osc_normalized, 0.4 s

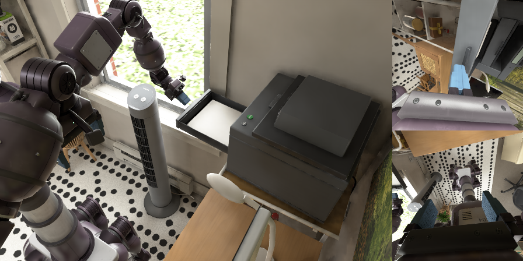R 384 59 690, 0 0 -100, 0 -100 0, 94. L 236 691 268, 86 -7 -50, 50 -5 87, 0. Camera 825 -167 1178, -36 58 -73, 86 51 -2

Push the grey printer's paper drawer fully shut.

[0.000, 0.000, 0.000, 0.000, 0.000, 0.000, -1.00, 0.154, -0.013, -0.009, 0.000, 0.000, 0.000, 0.99]
